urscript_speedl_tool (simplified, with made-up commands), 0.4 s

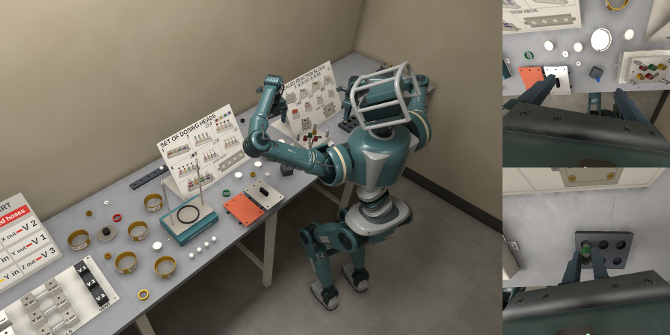R 530 1198 1602, 0 100 1, 60 -1 80, 20. L 92 984 1260, 1 100 1, 89 -1 46, 110. Base. Camera 2094, 0 71 71, 100 0 0

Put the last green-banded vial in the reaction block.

right: speedl(in_tool([0.004, -0.039, -0.167, 0.00, 0.00, 0.00]), a=5)
right: rq_move(222)
left: speedl(in_tool([0.000, 0.000, 0.000, 0.00, 0.00, 0.00]), a=5)
left: rq_move(0)
set_base([0.000, 0.000, 0.000])
